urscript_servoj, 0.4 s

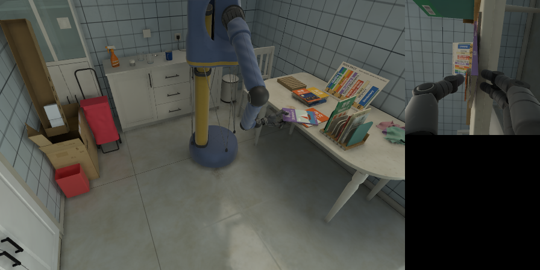R joints 28 60 -113 98 78 4 -124, 546 -369 764, 93 36 0, 0 0 -100, 35, tips 0 -29 177, 15 28 178, -15 28 178. Torso joints 818. Base. Camera -89 -1807 1754, -2 77 -64, 100 3 1
servoj([0.4821, 1.0444, -1.9681, 1.7035, 1.3693, 0.0659, -2.1716])
rq_move(197)
set_thumb([0.000, -0.029, 0.177])
set_index([0.015, 0.028, 0.178])
set_middle([-0.015, 0.028, 0.178])
set_torso([0.818])
set_base([0.000, 0.000, 0.0000])

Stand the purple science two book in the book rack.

servoj([0.4802, 1.0497, -1.9587, 1.7114, 1.3564, 0.0635, -2.1757])
rq_move(210)
set_thumb([0.000, -0.025, 0.176])
set_index([0.015, 0.023, 0.178])
set_middle([-0.015, 0.023, 0.178])
set_torso([0.817])
set_base([0.000, 0.000, 0.0004])
